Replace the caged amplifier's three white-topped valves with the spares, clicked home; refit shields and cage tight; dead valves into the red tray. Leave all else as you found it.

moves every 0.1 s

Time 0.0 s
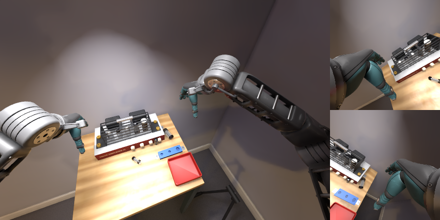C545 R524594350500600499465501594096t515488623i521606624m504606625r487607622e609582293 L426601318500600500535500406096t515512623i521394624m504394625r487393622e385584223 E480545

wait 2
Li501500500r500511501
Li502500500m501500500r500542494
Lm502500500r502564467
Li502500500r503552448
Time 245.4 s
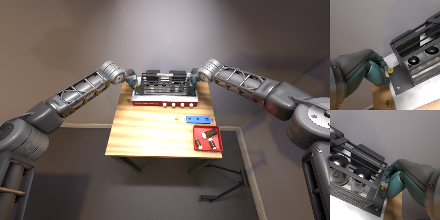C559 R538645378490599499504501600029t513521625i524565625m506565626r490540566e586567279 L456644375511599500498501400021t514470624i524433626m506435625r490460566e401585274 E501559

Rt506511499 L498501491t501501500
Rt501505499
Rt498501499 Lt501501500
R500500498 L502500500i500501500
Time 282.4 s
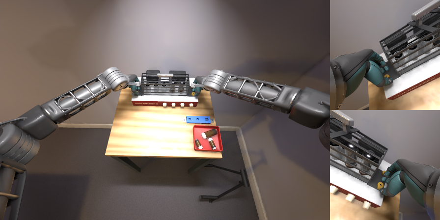C559 R542645364490599499504501600021t512528624i523562625m506564625r490540566e599562274 L461643367511599500497500400026t520477625i524435625m506435625r490460566e397585272 E501559

R486498502 L486501503t493494499
R486498505t505502500i501502500 L486500489t493492499
R489498506 L489500475t496491498
Rt505508499 L494501478t501498500
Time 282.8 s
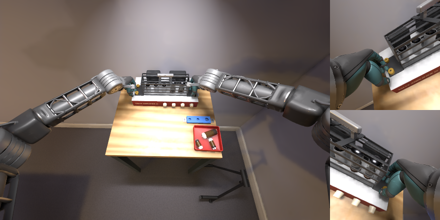C559 R537645366490599500504501600025t515524625i524565625m506563625r490540566e596563275 L456644362511599500497500400021t512471624i524434625m506435625r490460566e392586268 E501559

Rt502507499m500503501 Lt502501500
Rt499502500
Rt498499500 Lt501502500
R501501498 Lt501501500
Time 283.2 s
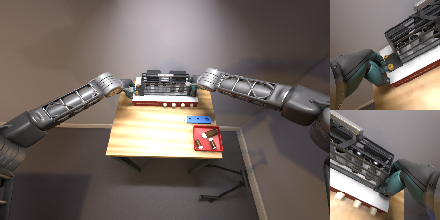C559 R537644366490599500504501600020t516530624i524565625m506564625r490540566e595563275 L455644360511599500498500400022t514471624i524434625m506435625r490460566e390586267 E501559

R501501485e508492495 L507500500
R502501473m500502500 L512499500e506498505
R507500477m500500499 L517499499e508496507
R513501489m500497499 L522498498e509498507
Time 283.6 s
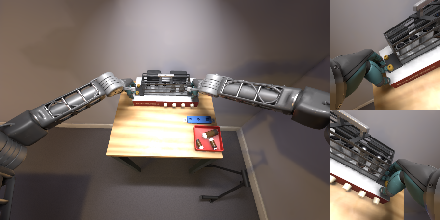C559 R538644359489599501504500600027t515529624i524565626m507574627r490540566e600559272 L457643361509600500499500400021t515472624i522436625m506435625r490460566e392585268 E501559

R517503495m499490498 L526498498
R520504496m499486497 L528498499
R520504494m498484496 L527499510i503502500
R519505495m499484495 L513502519i502508498
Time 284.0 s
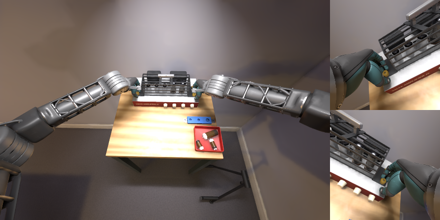C559 R542644358489599501504500600028t515528624i527573627m507570627r490540566e604560270 L462642362510600501498501400025t515472624i524432626m506432626r490460566e396585271 E501559

R509505509i496488498m500495498 L500502515i500502500m500503499
R495502525i497486497m500503501 L490500506i499500500
R486499522i498493498m500505502 L485501502
R486498508i500499500m500505502 L485501502
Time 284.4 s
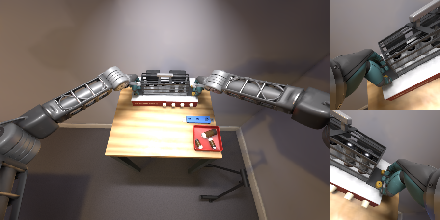C559 R543645364490599500504501600020t514528624i523562624m506563624r490540566e599562273 L462643367511599500497500400025t520475625i524435625m506435625r490460566e398585272 E501559

R488499501i501502501e491496504 L486502503t494496499m500499500
R485498502i501503501 L486502503t493494499
R486498505t504502500 L486500490t494492499
R489498503t506505500i500502500 L489500475t497491499
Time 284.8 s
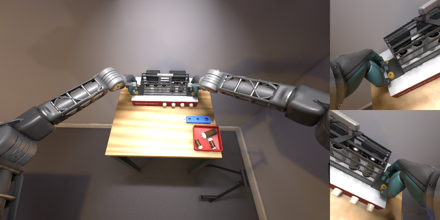C559 R539645365490600500504501600027t511522625i524564625m506564625r490540566e596561275 L457644366511599500497500400023t513473624i523435625m506434625r490460566e394586270 E501559

R492500488t507508499i500501500 L499500478t501498500
R498500475t504509499 L509499492t502501500
R508501478t500502500 L517499499
R514501489t498499500 L521499498
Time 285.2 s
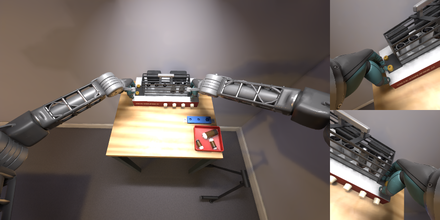C559 R537644359489599500504500600024t517530624i524565625m507574628r490540566e600560272 L457644361510600500499500400021t514471624i522434626m506434625r490460566e392586268 E501559

R518503495m499490497 L524498497e509497507
R522504496m499487496 L526499498i502505499
R523505494m498484495e509497494 L518501510i501511498
R519506495m499484495 L509502520i501508498m501504499
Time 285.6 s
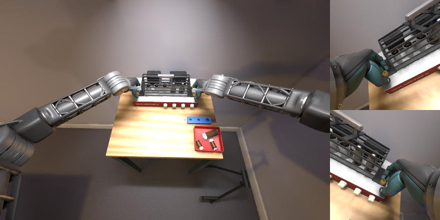C559 R542643358488599501503499600025t515529624i526569626m507567625r490540566e604559270 L464643363510599500498501400023t515471624i524435625m506432626r490460566e396585271 E501559

R511509509i497495500m499492498 L500502516i500501500m501504499
R504509524i496492499m500502501 L492501505i500498500m500501500
R494507519i497496499m500506502 L487502500
R486498508i500499500 L485502502i500499500
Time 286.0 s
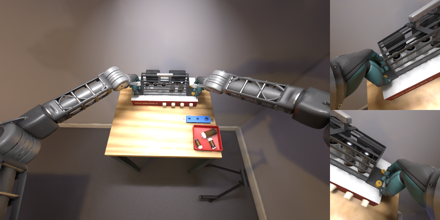C559 R543645364489599500504501600020t515528624i523563625m506563624r490540566e599561273 L462643367511599500497500400024t519474625i524435625m506435625r490460566e398585272 E501559

R486498502i501501500 L484502504t495497499
R485498502 L484502503t492494499
R486498505t504503500i501502500 L483502489t490492499
R489498503 L484501476t489490498
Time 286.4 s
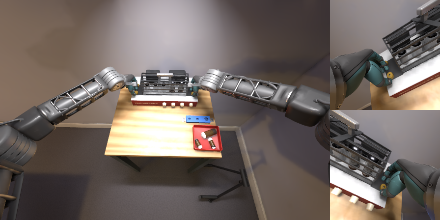C559 R539645365490600499505501600027t511522625i524565625m506563624r490540566e596561275 L457643366511599500498500400023t515473625i524435625m506435625r490460566e394586270 E501559

R490498489t506508499m501503501e503493498 L498500479t498496499e485498490
R497500476t505508499m501503501e513490493 L509499492t502501500e499497500
R508501478t501502500m500501501e516493491 L518499498t503503501e508499506
R514502488t499499500m500498500e513497493 L521499498i500503500e509500507
